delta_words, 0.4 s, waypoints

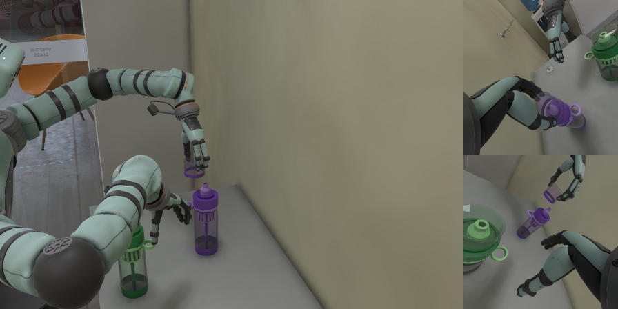R -132 600 881, 0 100 0, 55 0 84, 81, tips 13 -10 103, 18 89 104, 4 90 105. L -92 538 1093, -1 100 0, -56 -1 83, 44, tips 12 -11 105, 18 -68 105, 3 -68 105. Base. Camera 1606, 0 43 90, 100 -1 0

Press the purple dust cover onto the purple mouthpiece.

R right 0 tipaway 0t500499500i500500500m500500500 L right 28 down 8 near 13 ccw 1 tipright 1 close 15t502472494i499518496m500510498 B500500500
